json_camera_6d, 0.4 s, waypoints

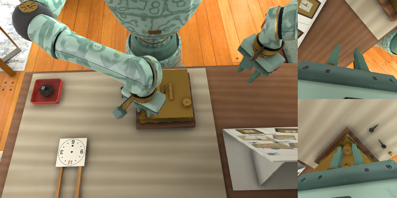R -12 36 662, 2 44 90, -87 -44 23, 25. L 307 -80 668, 2 44 90, -52 -76 39, 36. Base. Camera 706, -3 -44 -90
{"right": {"position": [-0.012, 0.036, 0.662], "rotation": [-0.498, 0.784, -0.371, -0.867, -0.441, 0.232], "gripper": 0.025}, "left": {"position": [0.307, -0.080, 0.668], "rotation": [-0.853, 0.475, -0.216, -0.522, -0.760, 0.388], "gripper": 0.036}, "base": [0.000, 0.000, 0.000]}

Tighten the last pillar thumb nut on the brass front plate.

{"right": {"position": [-0.012, 0.035, 0.662], "rotation": [-0.992, 0.117, -0.035, -0.121, -0.890, 0.439], "gripper": 0.000}, "left": {"position": [0.307, -0.080, 0.669], "rotation": [-0.853, 0.475, -0.216, -0.522, -0.760, 0.388], "gripper": 0.036}, "base": [0.000, 0.000, 0.000]}
